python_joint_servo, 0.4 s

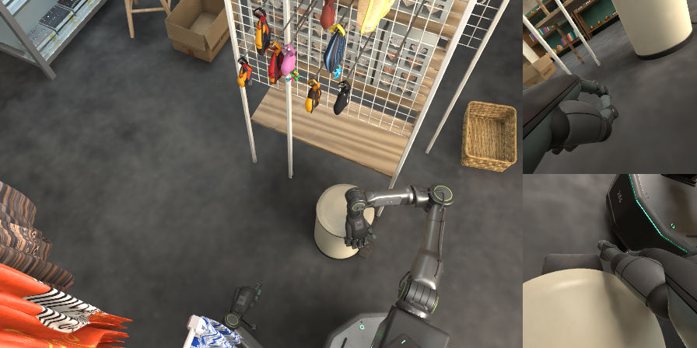R joints 3 79 124 -80 98 80, 374 -509 332, 29 -19 -94, -67 65 -35, 0, tips 77 114 95, 28 97 125, 6 102 132, -16 94 126, -38 83 108. L joints 39 -8 56 47 -76 -68, 655 -90 101, -5 -28 -96, -18 95 -27, 0, tips 39 -93 113, 34 -130 144, 6 -48 76, -11 -45 70, -26 -45 65. Torso joints 95. Camera 299 206 2194, 27 -37 -89, -88 -47 -7
right.servo_j([0.049, 1.382, 2.171, -1.402, 1.711, 1.390])
right.gripper.move(0.000)
right.move_thumb(0.077, 0.114, 0.095)
right.move_index(0.028, 0.097, 0.125)
right.move_middle(0.006, 0.102, 0.132)
right.move_ring(-0.016, 0.094, 0.126)
right.move_little(-0.038, 0.083, 0.108)
left.servo_j([0.672, -0.148, 0.980, 0.827, -1.321, -1.192])
left.gripper.move(0.000)
left.move_thumb(0.039, -0.093, 0.113)
left.move_index(0.034, -0.130, 0.144)
left.move_middle(0.006, -0.048, 0.076)
left.move_ring(-0.011, -0.045, 0.070)
left.move_little(-0.026, -0.045, 0.065)
torso.move(0.095)

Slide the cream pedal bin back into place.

right.servo_j([0.034, 1.472, 2.245, -1.341, 1.634, 1.447])
right.move_index(0.028, 0.095, 0.125)
right.move_middle(0.006, 0.098, 0.132)
right.move_ring(-0.016, 0.092, 0.125)
right.move_little(-0.037, 0.080, 0.108)
left.servo_j([0.672, -0.148, 0.982, 0.827, -1.322, -1.192])
left.move_index(0.034, -0.130, 0.145)
left.move_middle(0.006, -0.048, 0.077)
